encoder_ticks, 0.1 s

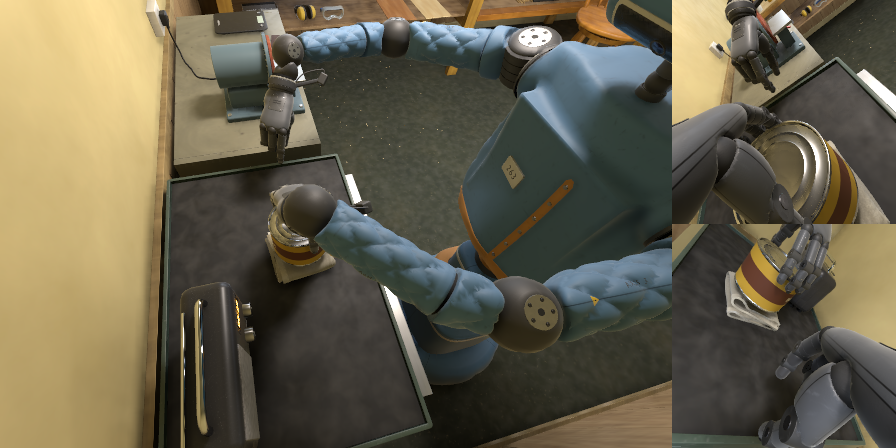R joints 76 51 -65 73 107 -64 -53, 609 -303 82, 13 8 -99, 42 90 13, 31, tips 17 14 124, 26 79 125, 6 44 75, -13 40 67. L joints 90 4 -75 50 100 -69 -39, 602 -48 119, 0 0 -100, -15 99 0, 96, tips 20 13 121, 30 -116 118, 6 -115 123, -18 -109 119. Torso joints 406. Camera 644 303 670, -17 -51 -84, -97 25 4
2916,2630,1303,2877,3270,1321,1441,31,17,14,124,26,79,125,6,44,75,-13,40,67,3071,2097,1192,2622,3189,1264,1599,96,20,13,121,30,-116,118,6,-115,123,-18,-109,119,406

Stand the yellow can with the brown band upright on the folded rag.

2916,2631,1303,2878,3270,1321,1441,31,17,13,124,26,80,125,6,44,75,-13,40,66,3066,2097,1191,2624,3186,1269,1598,96,20,-26,124,32,-103,123,6,-89,127,-24,-103,121,406
